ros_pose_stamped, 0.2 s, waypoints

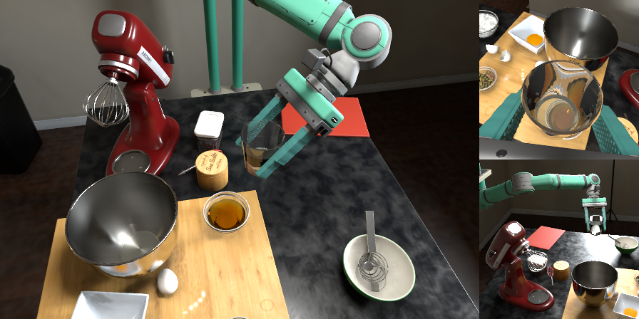R 800 -122 283, 20 -71 -67, -96 -26 0, 75. Camera 1202 -225 748, -65 12 -75, 18 98 1
pose: {position: {x: 0.7996, y: -0.1216, z: 0.2827}, orientation: {x: 0.727, y: -0.555, z: 0.322, w: 0.246}}
gripper: {position: 0.0749}

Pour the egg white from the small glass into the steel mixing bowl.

pose: {position: {x: 0.7984, y: -0.1840, z: 0.2835}, orientation: {x: 0.702, y: -0.586, z: 0.311, w: 0.259}}
gripper: {position: 0.0650}
